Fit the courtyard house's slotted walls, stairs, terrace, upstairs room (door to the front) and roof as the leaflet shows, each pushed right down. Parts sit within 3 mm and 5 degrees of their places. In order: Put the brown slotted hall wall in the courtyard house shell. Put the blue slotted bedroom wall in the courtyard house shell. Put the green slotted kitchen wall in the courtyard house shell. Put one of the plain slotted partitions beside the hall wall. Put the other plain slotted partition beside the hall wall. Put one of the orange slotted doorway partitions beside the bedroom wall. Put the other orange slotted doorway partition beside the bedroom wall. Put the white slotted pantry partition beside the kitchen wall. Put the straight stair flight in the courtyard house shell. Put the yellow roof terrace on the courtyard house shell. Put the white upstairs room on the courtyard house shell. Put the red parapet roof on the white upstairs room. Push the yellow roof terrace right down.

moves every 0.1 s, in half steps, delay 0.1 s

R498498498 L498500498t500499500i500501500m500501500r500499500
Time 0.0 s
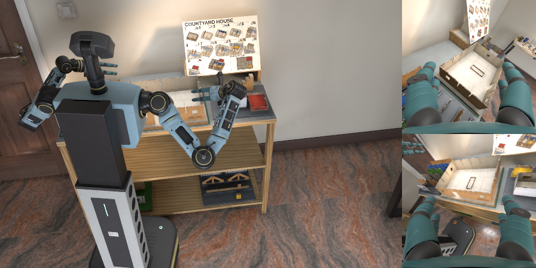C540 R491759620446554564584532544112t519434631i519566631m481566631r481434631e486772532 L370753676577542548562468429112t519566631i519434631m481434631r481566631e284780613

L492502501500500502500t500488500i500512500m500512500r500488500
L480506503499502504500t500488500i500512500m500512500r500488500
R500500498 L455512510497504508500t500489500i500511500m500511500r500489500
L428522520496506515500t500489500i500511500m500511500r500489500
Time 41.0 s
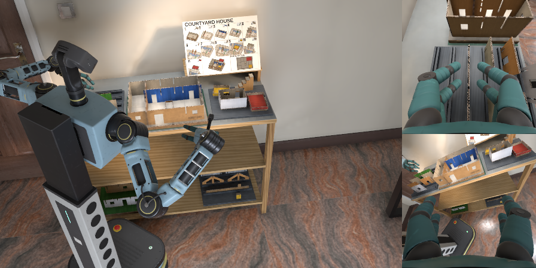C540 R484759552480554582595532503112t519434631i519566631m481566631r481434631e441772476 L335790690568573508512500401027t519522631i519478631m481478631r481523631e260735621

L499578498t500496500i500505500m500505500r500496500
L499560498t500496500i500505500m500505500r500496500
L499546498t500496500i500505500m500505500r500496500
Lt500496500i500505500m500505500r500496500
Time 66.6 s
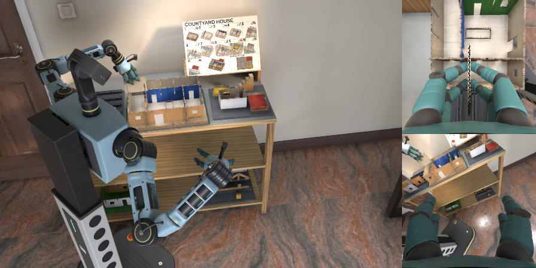C540 R497759515494554584594532486112t519434631i519566631m481566631r481434631e441772447 L398778686543590508512504401000t519507630i519494630m481495631r481508630e309736643

L499514499t500476485i500535472r500464472
L499514499
L499514499
L499512499
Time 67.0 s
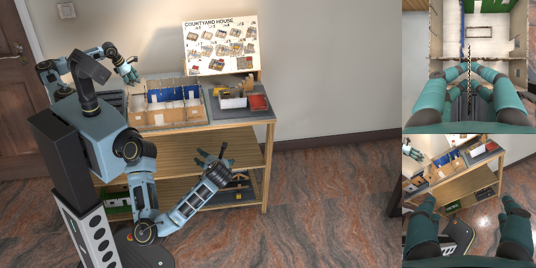C540 R497759515494554584594532486112t519434631i519566631m481566631r481434631e441772447 L398780686543590509512504401000t519507630i519494630m481495631r481508630e309736643

L499514499
L499514499
L499514499
L499514499
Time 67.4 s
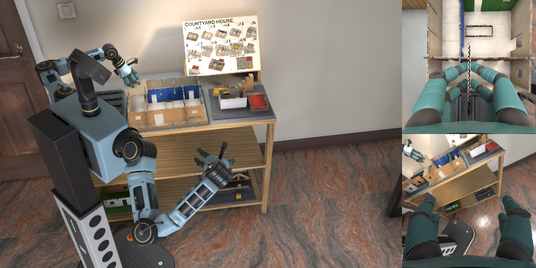C540 R497759515494554584594532486112t519434631i519566631m481566631r481434631e441772447 L398783686543590509512504401000t519507630i519494630m481495631r481508630e309736643

L499514499
L499514499
L499514499
L499514499
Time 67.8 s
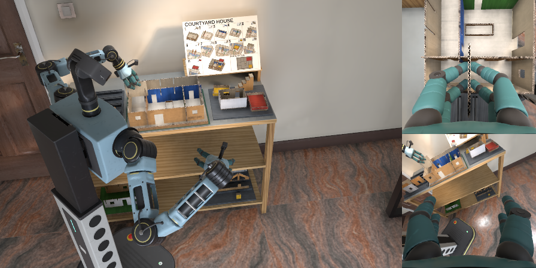C540 R497759515494554584594532486112t519434631i519566631m481566631r481434631e441772447 L398785686543590509512504401000t519507630i519494630m481495631r481508630e309737643

L499514499
L499514499
L499514499
L499514499
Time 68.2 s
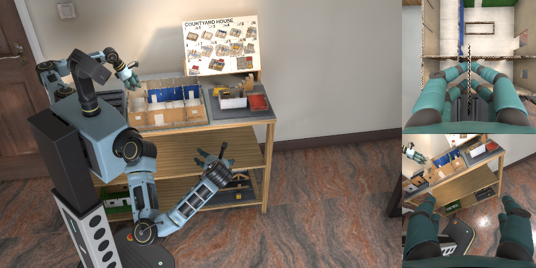C540 R497759515494554584594532486112t519434631i519566631m481566631r481434631e441772447 L398787686543590509512504401000t519507630i519494630m481495631r481508630e309737643

L499514499
L499514499
L499514499
L499514499
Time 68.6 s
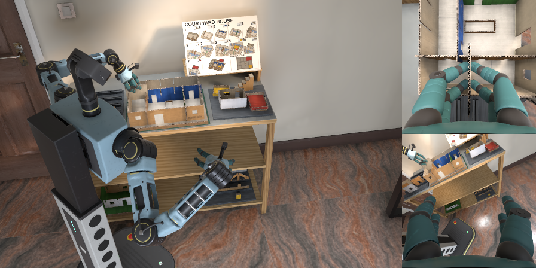C540 R497759515494554584594532486112t519434631i519566631m481566631r481434631e441772447 L398790686543590509512504401000t519507630i519494630m481495631r481508630e309737643

L499512499
L499510499
L499510499
L499512499
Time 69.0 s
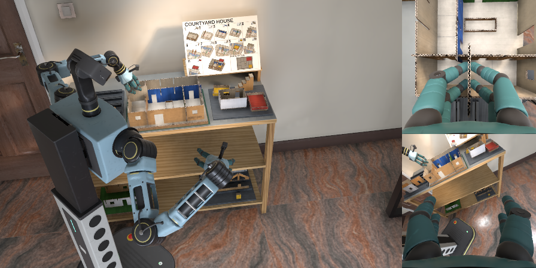C540 R497759515494554584594532486112t519434631i519566631m481566631r481434631e441772447 L398792686543590509512504401000t519507630i519494630m481495631r481508630e309738643

L499512499
L499514499
L499514499
L499514499
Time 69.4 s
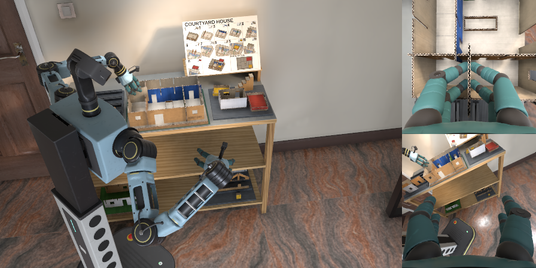C540 R497759515494554584594532486112t519434631i519566631m481566631r481434631e441772447 L398794686543590509512504401000t519507630i519494630m481495631r481508630e309738643

L499514499
L497514500
L497514500
L500514500
